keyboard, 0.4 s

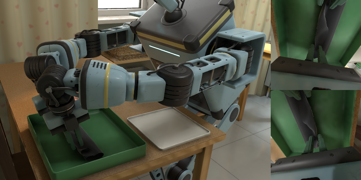R -215 464 762, 21 97 11, -83 24 -51, 16. L -150 464 661, 21 97 12, 83 -24 50, 13. Base. Camera 506, 2 40 92, 100 -5 0

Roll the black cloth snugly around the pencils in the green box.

R> a2 r3 s1 k2 j2 z16 L> a3 r3 s2 k2 j3 z19
